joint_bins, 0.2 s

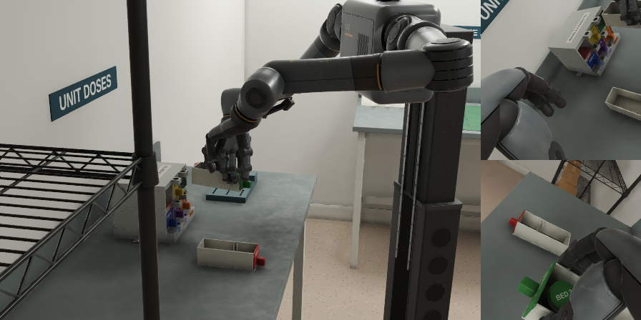R joints 12 48 -42 122 53 -56 -3, 436 -81 163, -12 8 -99, 54 84 0, 52, tips 18 11 124, 27 79 124, 6 80 124, -14 42 56. L joints 26 89 -33 117 101 -48 -26, 522 290 310, 1 1 -100, -58 81 1, 72, tips 17 -2 124, 28 -91 125, 6 -91 124, -13 -40 66. Torso joints 883. Base. Camera 764 1594 771, -19 -93 -31, -98 20 0

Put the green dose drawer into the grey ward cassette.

127 124 124 119 125 134 123 99 128 128 128 128 128 128 128 128 128 128 128 128 128 128 128 128 128 128 128 192 128 128 128 128 128 128 128 128 128 128 128 128 128 128 128 128
